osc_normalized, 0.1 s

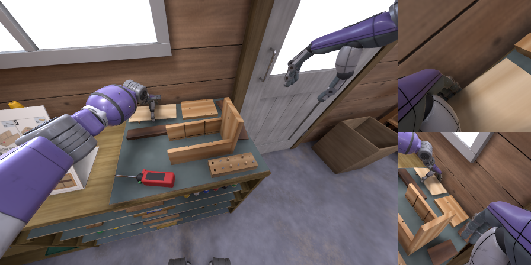R 442 -248 336, 0 0 -100, 82 57 0, 62, tips 15 8 124, 21 85 126, 4 85 125, -12 86 122. L 721 242 25, 0 0 -100, -99 -10 0, 96, tips 16 20 119, 21 -111 121, 4 -108 125, -13 -111 120. Base. Head 0 49. Camera 160 0 501, 66 0 -75, 0 -100 0

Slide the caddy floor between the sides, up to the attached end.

[0.000, 0.000, 0.000, 0.000, 0.000, 0.000, -0.31, 0.000, 0.000, 0.000, 0.000, 0.000, 0.000, 0.000, 0.000, 0.000, 0.000, 0.000, 0.000, 0.000, 0.000, 0.000, 0.000, 0.000, 0.000, -1.00, 0.000, 0.000, 0.000, 0.000, 0.000, 0.000, -0.001, 0.008, 0.007, 0.000, 0.000, 0.000, 0.000, 0.000, 0.000, 0.000, 0.000]
